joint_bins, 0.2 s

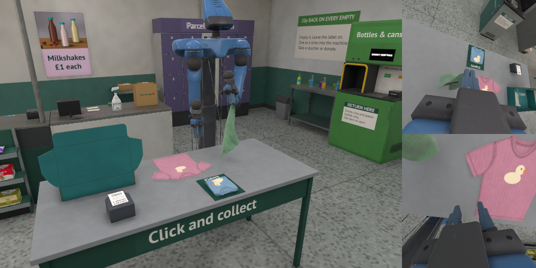R joints 23 -10 126 3 -109 -41, 365 -324 175, 14 0 -99, 33 -94 5, 40. L joints -47 26 119 -19 -101 41, 508 -136 424, 68 -25 -69, -3 -95 32, 1. Torso joints 806. Base. Camera 1965 -1092 830, -84 42 -34, 44 90 -1

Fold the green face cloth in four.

130 127 129 128 127 126 108 127 130 124 130 130 156 3 128 128 128 128
